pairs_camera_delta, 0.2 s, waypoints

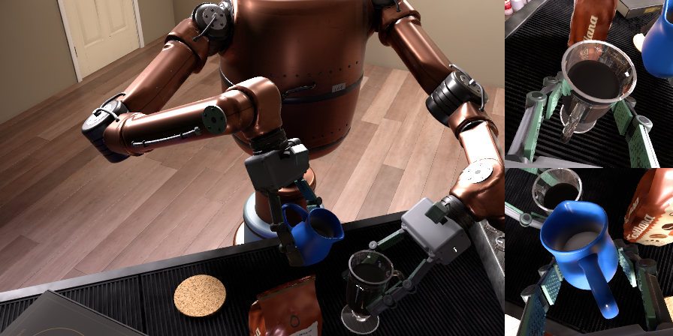R 100 133 818, 37 92 15, -68 38 -63, 72. L 196 207 799, -74 66 10, -39 -54 75, 65. Camera 737, -1 -81 -59

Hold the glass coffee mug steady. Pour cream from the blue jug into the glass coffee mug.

R: position x=+8 y=-2 z=-7 rotation rx=+3.5 ry=-3.6 rz=+4.8 grip=-10 | L: position x=+0 y=+0 z=+0 rotation rx=+0.0 ry=-0.1 rz=-0.2 grip=-5
